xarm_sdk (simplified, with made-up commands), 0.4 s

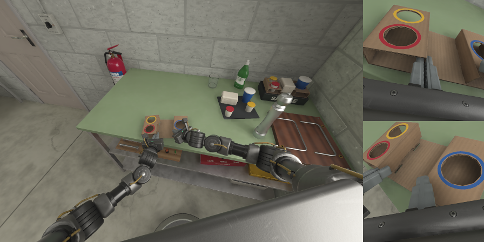R 607 -83 56, 74 40 -55, 48 -88 0, 0. L 622 27 34, 90 -24 -36, -22 -97 8, 3. Base. Head -13 49. Camera 123 -17 717, 64 -14 -76, -22 -98 0
right.set_servo_cartesian([607.0, -83.4, 55.9, -179.7, -56.8, 28.2])
right.set_gripper_position(0)
left.set_servo_cartesian([621.5, 27.3, 33.5, 167.5, -68.1, -1.3])
left.set_gripper_position(21)
base.move(0.0, 0.0, 0.0)
head.move(-12.7, 49.3)

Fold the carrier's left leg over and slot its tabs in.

right.set_servo_cartesian([606.5, -84.3, 43.3, -180.0, -55.0, 28.5])
left.set_servo_cartesian([622.4, 26.3, 29.1, 173.7, -67.9, -6.9])
left.set_gripper_position(35)
head.move(-12.5, 49.4)
